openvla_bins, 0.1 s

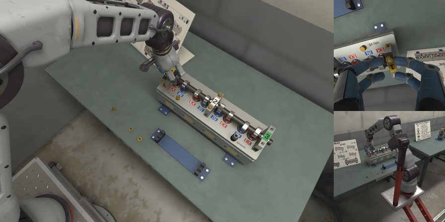R 12 -143 704, 17 31 94, -60 -72 35, 20, tips 18 -18 131, 18 18 131, -18 18 131, -18 -18 131. Base. Camera 1639, -1 -42 -91

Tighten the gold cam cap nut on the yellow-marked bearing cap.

126 127 130 127 112 94 21 128 128 128 128 127 128 128 127 128 128 129 128 128 128 128
